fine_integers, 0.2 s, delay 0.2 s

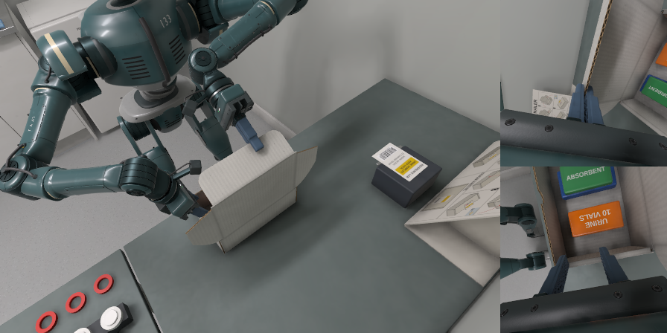R 500 -131 92, 0 38 -93, 100 1 0, 50. L 566 21 257, 85 -1 -53, -53 0 -85, 2. Base. Camera 930 -199 701, -56 30 -77, 59 80 -11
50035,-13112,9232,-20010,-20178,-3958,5018,56601,2123,25651,-16059,16127,-8998,204,0,0,0

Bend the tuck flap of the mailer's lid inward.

50009,-13226,8598,-20027,-20215,-3879,5022,57144,2147,26026,-16971,16936,-8008,0,17,3,-1
